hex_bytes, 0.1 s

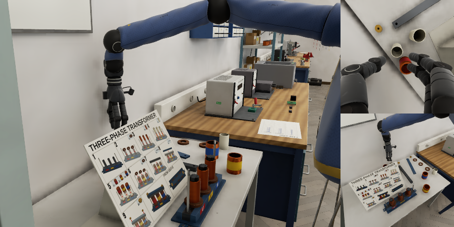R -223 387 1226, 1 100 -1, 48 -1 -88, 54, tips 0 -39 177, 15 37 178, -15 37 178. Base. Camera 551, 0 26 97, 100 -1 0

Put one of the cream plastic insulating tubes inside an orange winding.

7FA7FA8A6800800800A5D800800800800800800800800800800800800
